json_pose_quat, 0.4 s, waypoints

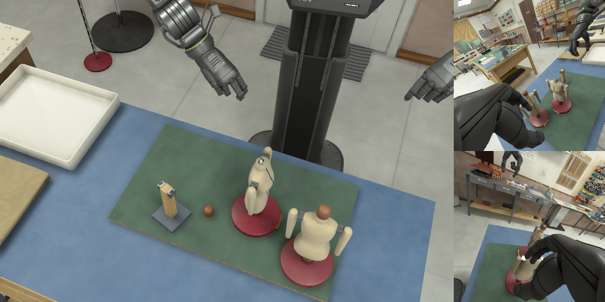R 423 -185 385, -23 20 -95, 64 76 0, 42, tips 12 12 105, 20 66 105, 5 66 106, -8 34 55, -18 32 50. L 433 193 463, -18 -26 -95, -82 57 0, 24, tips 12 -14 104, 13 -64 106, 5 -37 62, -8 -34 56, -18 -33 50. Base. Camera 1141 -48 1149, -57 -12 -81, -20 98 0
{"right": {"position": [0.423, -0.185, 0.385], "rotation": [0.145, -0.339, -0.928, -0.054], "gripper": 0.042, "thumb": [0.012, 0.012, 0.105], "index": [0.020, 0.066, 0.105], "middle": [0.005, 0.066, 0.106], "ring": [-0.008, 0.034, 0.055], "little": [-0.018, 0.032, 0.050]}, "left": {"position": [0.433, 0.193, 0.463], "rotation": [0.141, 0.455, -0.876, 0.075], "gripper": 0.024, "thumb": [0.012, -0.014, 0.104], "index": [0.013, -0.064, 0.106], "middle": [0.005, -0.037, 0.062], "ring": [-0.008, -0.034, 0.056], "little": [-0.018, -0.033, 0.050]}, "base": [0.000, 0.000, 0.000]}

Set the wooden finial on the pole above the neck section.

{"right": {"position": [0.423, -0.187, 0.384], "rotation": [0.145, -0.338, -0.928, -0.055], "little": [-0.018, 0.032, 0.049]}, "left": {"position": [0.433, 0.191, 0.464], "rotation": [0.140, 0.456, -0.876, 0.073]}, "base": [0.007, 0.044, 0.000]}
